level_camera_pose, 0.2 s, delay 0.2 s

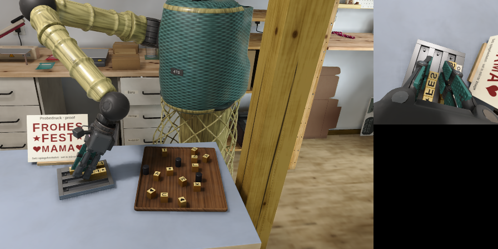R -302 570 750, -46 87 -20, -40 1 92, 27. Base. Camera 1460, 2 47 88, 100 -4 0
R425643437454587480460501592027 B500500500

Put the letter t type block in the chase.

R425640437454587480460501592036
